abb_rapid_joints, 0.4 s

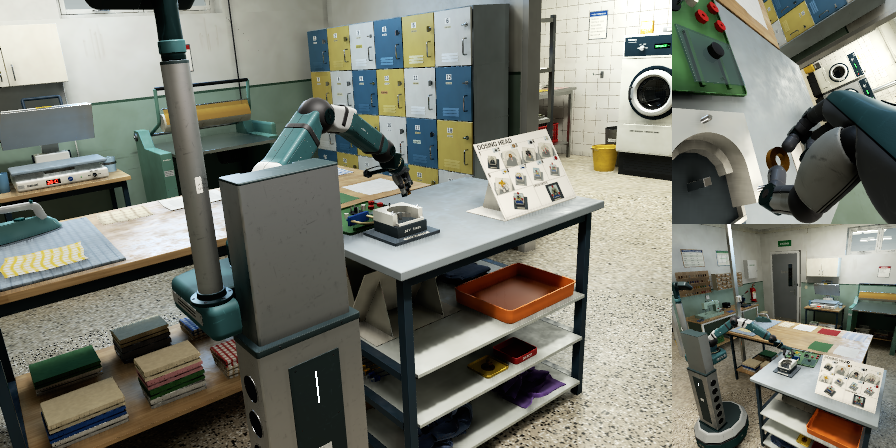R joints 71 46 75 9 -21, 301 -708 141, -12 -30 -95, 57 -80 18, 10, tips 18 29 107, 18 63 108, 6 44 65. Torso joints 641. Base. Camera -1103 544 624, 79 -53 -29, -58 -81 -8
MoveAbsJ [71.3,46.4,74.6,9.5,-21.0], vmax, fine, tool0;
g_MoveTo 10.0;
Set_thumb [17.7,28.6,107.0];
Set_index [18.2,63.3,107.7];
Set_middle [6.1,44.0,65.1];
Set_torso [641.3];
Set_base [0.0,0.0,0.0];

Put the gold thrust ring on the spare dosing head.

MoveAbsJ [71.2,46.5,74.3,9.7,-21.0], vmax, fine, tool0;
g_MoveTo 0.0;
Set_thumb [18.1,30.2,105.2];
Set_index [18.7,59.7,106.2];
Set_middle [6.1,44.0,65.0];
Set_base [-57.5,-3.0,6.1];
